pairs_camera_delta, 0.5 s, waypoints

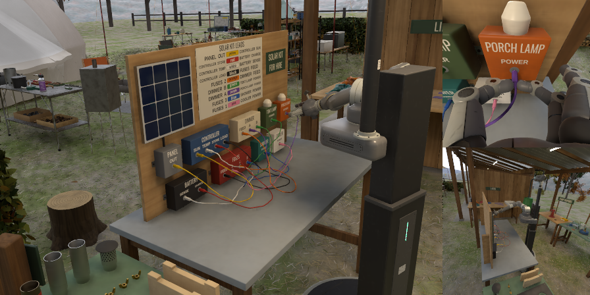R 407 -195 2397, -71 19 68, 63 -28 73, 5, tips 0 -17 159, 30 94 176, 0 11 161, -30 107 171. Base. Camera 851, -4 -94 -33

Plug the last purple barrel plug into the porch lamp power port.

position x=-7 y=+0 z=+3 rotation rx=-0.1 ry=+0.0 rz=+0.0 grip=-5 thumb thumb_x=+0 thumb_y=+13 thumb_z=-8 index index_x=+0 index_y=+0 index_z=+0 middle middle_x=+0 middle_y=-18 middle_z=-12 ring ring_x=+0 ring_y=+0 ring_z=-1 | base forward=+0 left=+0 turn_left=+0.0
